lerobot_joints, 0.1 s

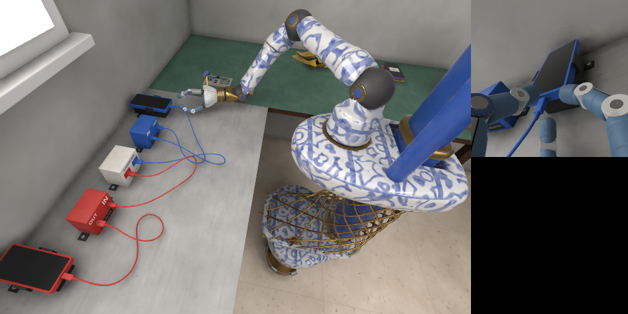R joints 53 76 31 96 -65 -56 150, 689 -123 864, 94 33 -4, 11 -42 -90, 30, tips 0 -20 146, 17 10 146, -26 13 147. Torso joints 536. Base. Camera 344 624 1447, 9 -64 -76, -98 -19 5
{"j1.pos": 52.8, "j2.pos": 76.4, "j3.pos": 31.3, "j4.pos": 96.1, "j5.pos": -65.5, "j6.pos": -56.1, "j7.pos": 150.1, "grip.pos": 21, "thumb_x.pos": 0.0, "thumb_y.pos": -19.9, "thumb_z.pos": 146.3, "index_x.pos": 16.8, "index_y.pos": 9.9, "index_z.pos": 146.5, "middle_x.pos": -25.9, "middle_y.pos": 13.0, "middle_z.pos": 147.2, "t1.pos": 535.7, "forward.pos": 0.0, "left.pos": 0.0, "turn_left.pos": 0.0}

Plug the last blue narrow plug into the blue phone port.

{"j1.pos": 56.3, "j2.pos": 70.7, "j3.pos": 31.8, "j4.pos": 102.0, "j5.pos": -66.1, "j6.pos": -56.4, "j7.pos": 151.1, "grip.pos": 18, "thumb_x.pos": 0.0, "thumb_y.pos": -19.8, "thumb_z.pos": 145.6, "index_x.pos": 16.4, "index_y.pos": 9.6, "index_z.pos": 147.1, "middle_x.pos": -18.9, "middle_y.pos": 11.0, "middle_z.pos": 146.2, "t1.pos": 535.8, "forward.pos": 0.1, "left.pos": 0.0, "turn_left.pos": 0.0}
